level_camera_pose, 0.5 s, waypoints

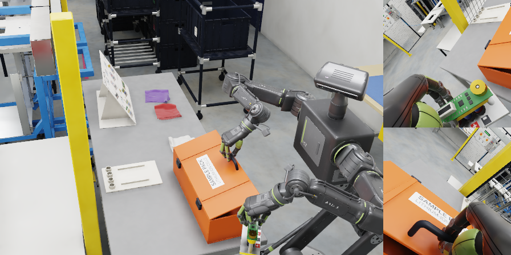R 188 1049 1371, -8 100 -3, -94 -8 -32, 0, tips 15 41 123, 22 51 126, 6 48 122, -10 43 56, -22 41 51. L 233 998 969, 0 100 0, 98 0 -18, 26, tips 16 -29 124, 25 -70 125, 6 -70 125, -10 -43 56, -22 -42 51. Base. Camera 1257, 2 55 83, 100 -3 0
R547762593492600497406492468000t500500500i500500500m500500500r500500500l500500500 L558749492500600500598500482026t500500500i500500500m500500500r500500500l500500500 B500500500

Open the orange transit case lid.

R547761593492600497406492468000t503519492i498487495m499496498l501500500 L558749492500600500598500482011t504465485i498519494m500517493r500501500
